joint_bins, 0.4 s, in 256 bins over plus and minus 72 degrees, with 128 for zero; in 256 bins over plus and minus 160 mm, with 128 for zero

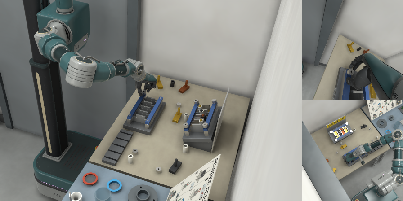R joints 103 40 -120 118 85 -29 5, 439 11 79, 1 0 -100, 28 96 0, 29, tips 15 24 125, 24 68 125, 6 69 125, -10 40 66, -21 39 59. Torso joints 634. Base. Camera 909 -1338 1170, -24 74 -63, 94 34 5

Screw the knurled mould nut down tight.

128 128 128 128 128 128 128 54 128 132 128 128 124 128 128 124 128 128 128 128 128 128 128 128 128 128 128
